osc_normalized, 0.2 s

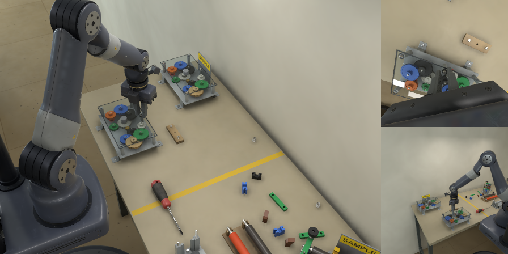R 397 266 910, -1 -1 -100, 64 -77 0, 16. Base. Camera 78 -800 1907, 31 65 -70, 90 -44 -1

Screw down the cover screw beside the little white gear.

[0.001, 0.001, 0.002, 0.002, 0.007, 0.657, 0.71, 0.000, 0.000, 0.000]
